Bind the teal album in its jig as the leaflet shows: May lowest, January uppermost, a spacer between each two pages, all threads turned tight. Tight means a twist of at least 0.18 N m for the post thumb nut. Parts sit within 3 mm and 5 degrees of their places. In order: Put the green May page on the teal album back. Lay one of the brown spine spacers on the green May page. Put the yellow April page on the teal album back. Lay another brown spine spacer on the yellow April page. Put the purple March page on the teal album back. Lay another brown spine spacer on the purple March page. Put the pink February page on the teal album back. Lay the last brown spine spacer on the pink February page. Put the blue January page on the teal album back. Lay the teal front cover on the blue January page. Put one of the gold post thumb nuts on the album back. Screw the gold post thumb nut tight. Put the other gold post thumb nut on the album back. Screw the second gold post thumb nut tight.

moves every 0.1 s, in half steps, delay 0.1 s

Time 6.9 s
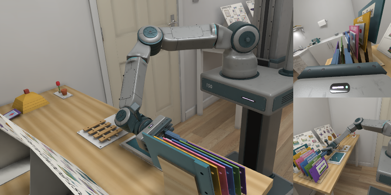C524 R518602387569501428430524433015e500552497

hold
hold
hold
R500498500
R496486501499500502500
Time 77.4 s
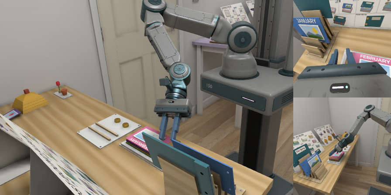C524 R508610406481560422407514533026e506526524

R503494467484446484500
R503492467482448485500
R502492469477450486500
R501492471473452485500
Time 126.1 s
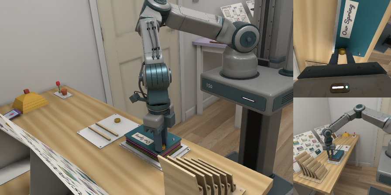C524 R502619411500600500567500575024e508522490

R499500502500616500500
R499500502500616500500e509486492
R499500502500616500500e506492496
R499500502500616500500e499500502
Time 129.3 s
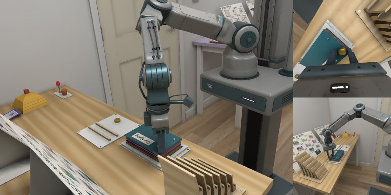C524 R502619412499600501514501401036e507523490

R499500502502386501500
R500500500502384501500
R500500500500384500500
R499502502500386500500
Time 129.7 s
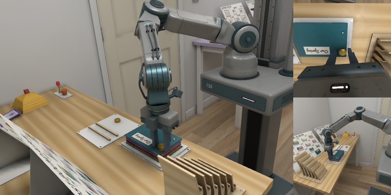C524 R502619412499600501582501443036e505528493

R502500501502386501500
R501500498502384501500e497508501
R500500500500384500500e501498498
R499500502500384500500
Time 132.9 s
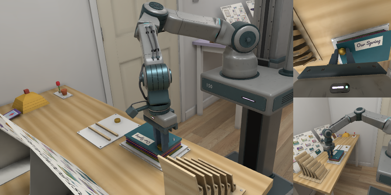C524 R502619412499600501462499593024e505528493

R496500501500618500500
R496500501500618500500
R497500501500620500500
R497500501499620502500
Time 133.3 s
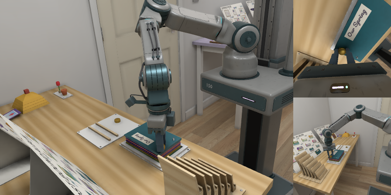C524 R502619412499600501534500594024e506525491

R497500501499620502500
R497500501500620500500
R499500502500620500500e507488492
R499500504500618500500e503494499
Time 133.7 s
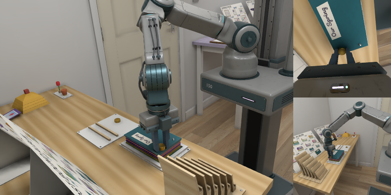C524 R502619411499600500593501538024e509519488

R499500504500618500500e499500502
R499500504500618500500e502498501
R499500502500620500500e499502502
R499500502500620500500e500498500
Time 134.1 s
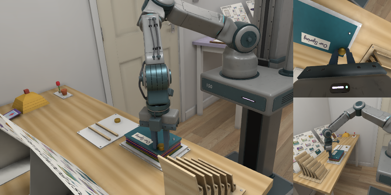C524 R502619412499600501590501456024e510519488

R501500503498618499500e499500502
R501500503498616499500e502496501
R502500501498618499500e499502502
R500500500498618499500e500500500
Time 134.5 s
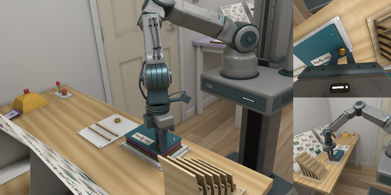C524 R502619412498600501517501401024e510519488

R500500500498616499500e497504503
R500500500498606499500
R501500498498594499500e497506503
R501500498498580499500
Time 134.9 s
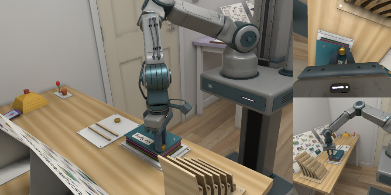C524 R502619412499600501451500413024e510518488

R500500500498568499500
R500500500500556500500
R500500500500544500500e503494497
R501500498500530500500
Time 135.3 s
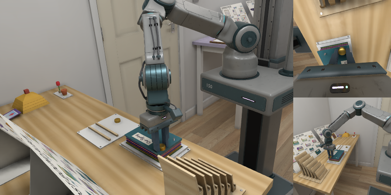C524 R502619412499600501416500446024e510517487

R501500498500520500500
R501500498500512500500
hold
hold
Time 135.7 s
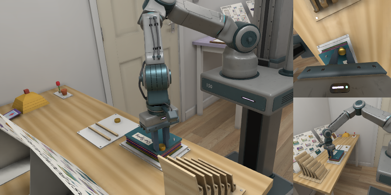C524 R502619412499600501411500453024e511517487

R500500500498500499512
hold
hold
hold
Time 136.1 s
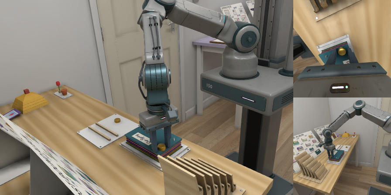C524 R502619412499600500412500453036e510517487

R500498500
R500486500
R497472503499496502500
R487462521499478502500
R473462544502456501500
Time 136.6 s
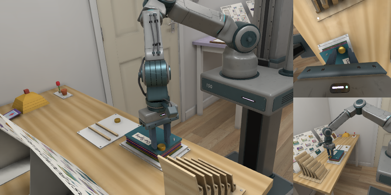C524 R501615413499600500415499448036e511515490

R456476568503444499500
R447492583500442500500
R442502590500442500500
R440502592500442500500
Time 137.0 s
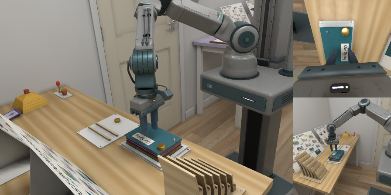C524 R491612429499600500442499419036e509515506

R440504590502442501500
R442504590502442501500
R442502590502442501500
R440502592500442500500
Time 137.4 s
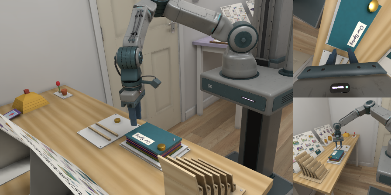C524 R481612445499600501475500403036e508517518

R440506590500440500500
R442510590502440501500
R446520585502442501500
R450530580502442501500
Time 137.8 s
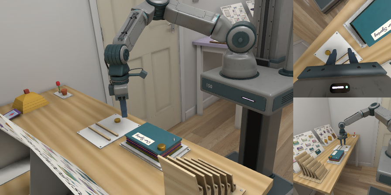C524 R467614466499600501522501402036e510524536

R456536568500442500500
R465532554500446500500e501528528
R475524536502466501500e501510511
R486516523502486501500e500498500
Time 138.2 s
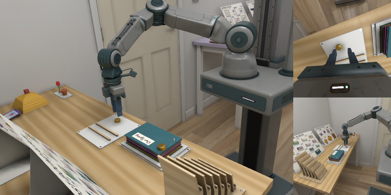C524 R460621478500600500554501416036e510530542

R492508510e501494498
hold
hold
hold
hold
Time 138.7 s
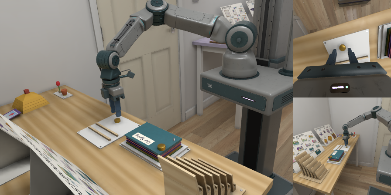C524 R459622479500600501555501417036e510529542

R501508498
R501516498
R501522498
R500522500
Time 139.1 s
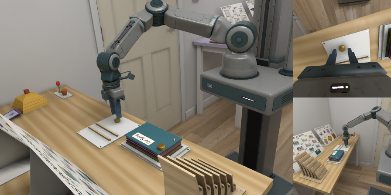C524 R459624479500600501555501417036e509530541

R500520500500502500500
R500520500
R500516500
R500514500
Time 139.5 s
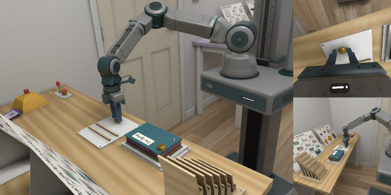C524 R459628479500600501554501416036e508533541

hold
hold
R500500500
hold
R500500500500500500464
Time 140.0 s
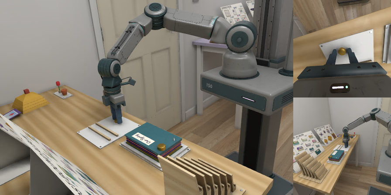C524 R459630479500600501554501416036e508534541

hold
hold
hold
R500498500500494500500
R503488497500468500500
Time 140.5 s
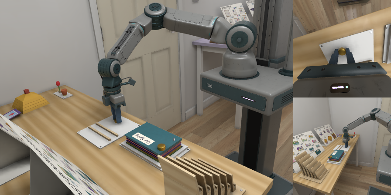C524 R459630479500600501554501416024e508534541

R507472492500438500500
R515446486500424500500
R523428480500420500500
R538426462500420500500
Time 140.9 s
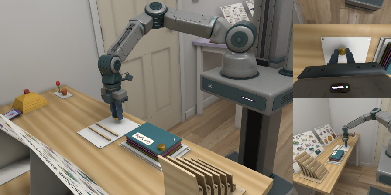C524 R461624477500600501580501441024e509532542

R552438446500420500500
R565460431500420500500
R571480427500420500500
R574492424501422498500
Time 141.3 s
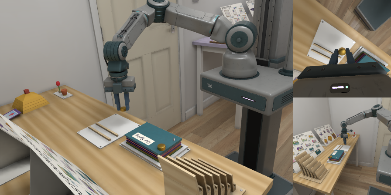C524 R470611467499600500600501494024e510526540

R575494422501422498500
R575492422500422500500
R575492422500420500500e492484442
R575492422500420500500e492482434
